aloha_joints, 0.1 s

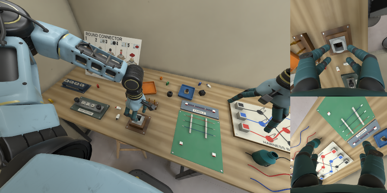R joints 104 48 -91 98 100 -98 -4, 483 -205 1020, 0 0 -100, 58 81 0, 112, tips 19 -66 131, 19 66 131, -19 66 131, -19 -66 131. L joints -47 130 38 133 99 -61 60, 355 197 895, 0 0 -100, -99 14 0, 40, tips 18 28 131, 19 -28 131, -19 -28 131, -19 28 131. Torso joints 660. Base. Camera 123 35 1356, 57 29 -77, 45 -89 0
[-0.826, 2.267, 0.662, 2.313, 1.733, -1.062, 1.041, 0.35, 0.018, 0.028, 0.131, 0.019, -0.028, 0.131, -0.019, -0.028, 0.131, -0.019, 0.028, 0.131, 1.810, 0.839, -1.588, 1.718, 1.753, -1.702, -0.062, 1.00, 0.019, -0.066, 0.131, 0.019, 0.066, 0.131, -0.019, 0.066, 0.131, -0.019, -0.066, 0.131, 0.660, 0.000, 0.000, 0.000]

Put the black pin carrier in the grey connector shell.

[-0.650, 2.091, 0.604, 2.324, 1.803, -1.214, 1.029, 0.35, 0.018, 0.028, 0.131, 0.019, -0.028, 0.131, -0.019, -0.028, 0.131, -0.019, 0.028, 0.131, 1.810, 0.838, -1.588, 1.718, 1.753, -1.702, -0.061, 1.00, 0.019, -0.066, 0.131, 0.019, 0.066, 0.131, -0.019, 0.066, 0.131, -0.019, -0.066, 0.131, 0.660, 0.000, 0.000, 0.000]
